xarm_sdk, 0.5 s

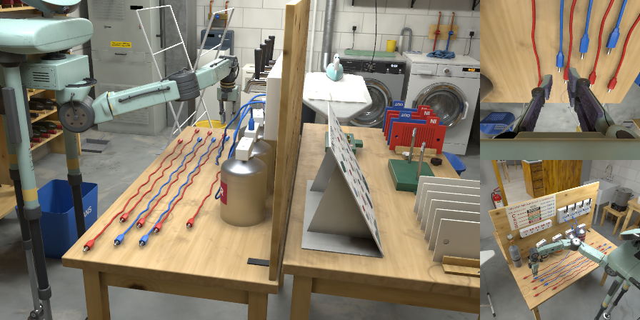R 628 528 895, 0 12 -99, -100 -1 0, 27. Base. Camera 994 -1383 1458, -15 92 -36, 98 17 3
arm.set_servo_cartesian([628.0, 528.3, 894.8, 180.0, 7.1, -89.6])
arm.set_gripper_position(193)
base.move(0.0, 0.0, 0.0)

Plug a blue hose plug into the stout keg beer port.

arm.set_servo_cartesian([627.6, 513.4, 858.5, 180.2, 3.8, -92.2])
base.move(0.1, 0.0, 0.0)
